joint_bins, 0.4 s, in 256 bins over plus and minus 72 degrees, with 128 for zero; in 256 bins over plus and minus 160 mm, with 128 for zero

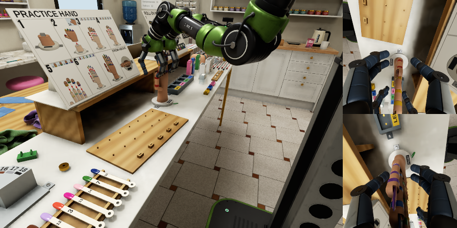R joints -10 8 98 -12 -67 -162, 575 -158 175, 1 0 -100, -99 13 -1, 45, tips 0 -31 146, 12 31 147, -12 31 147. L joints -30 17 88 -20 -70 -148, 575 -20 187, 0 0 -100, 100 2 0, 45, tips 0 32 146, 12 -30 146, -12 -30 146. Torso joints 814. Base. Camera 171 727 433, 34 -82 -46, -92 -40 4

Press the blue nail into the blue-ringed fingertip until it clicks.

131 128 131 128 126 127 91 128 128 128 128 128 128 128 128 128 128 128 129 128 128 128 91 128 128 128 128 128 128 128 128 128 128 128 128 128
